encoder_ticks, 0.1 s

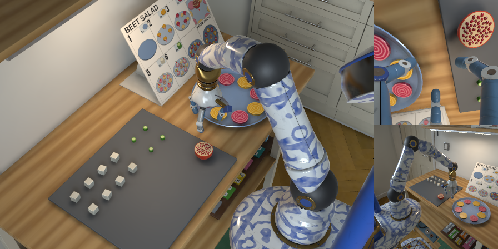R joints -4 26 -30 109 17 49 -81, 463 -153 74, 0 0 -100, 70 71 0, 74, tips 0 -45 146, 39 22 146, -39 23 146. Torso joints 520. Base. Camera -30 672 1127, 38 -55 -75, -82 -57 0
2006,2343,1705,3288,2240,2609,1132,74,0,-45,146,39,22,146,-39,23,146,520,0,0,2048

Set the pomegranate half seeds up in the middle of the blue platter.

1926,2288,1687,3373,2221,2580,1190,74,0,-45,146,39,22,146,-39,22,146,520,0,0,2048
